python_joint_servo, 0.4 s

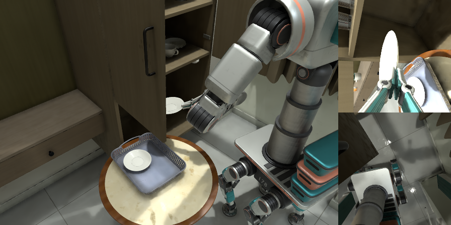R joints 106 51 -88 139 -109 112 -128, 330 -218 1110, 0 0 -100, 0 -100 0, 144. L joints 3 40 -64 115 5 -129 66, 390 379 781, 64 63 -43, -30 -31 -90, 1. Torso joints 365. Camera -497 954 1588, 68 -37 -63, -48 -88 0
right.servo_j([1.847, 0.895, -1.528, 2.433, -1.901, 1.960, -2.235])
right.gripper.move(0.144)
left.servo_j([0.044, 0.704, -1.113, 2.004, 0.090, -2.251, 1.144])
left.gripper.move(0.001)
torso.move(0.365)

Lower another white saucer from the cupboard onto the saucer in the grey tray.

right.servo_j([1.849, 0.894, -1.527, 2.433, -1.901, 1.961, -2.234])
left.servo_j([-0.094, 0.951, -1.066, 2.043, 0.065, -2.159, 1.310])
left.gripper.move(0.000)
